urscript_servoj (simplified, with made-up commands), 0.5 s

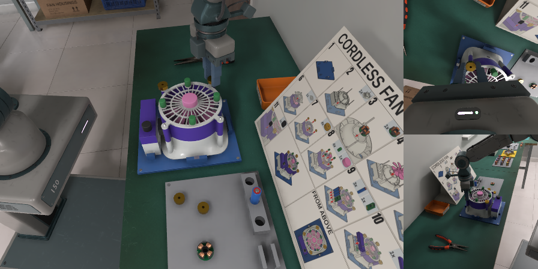R joints -3 28 22 92 -12 63 -8, 558 171 124, 0 -1 -100, 59 -81 1, 23. Torso joints 366. Camera 605 -335 542, -10 61 -78, 99 10 -5
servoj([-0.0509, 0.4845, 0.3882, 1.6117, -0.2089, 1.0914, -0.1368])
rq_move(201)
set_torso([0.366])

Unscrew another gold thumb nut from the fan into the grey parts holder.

servoj([0.1219, 0.5396, 0.6417, 1.6121, -0.3643, 1.1149, -1.2308])
rq_move(254)
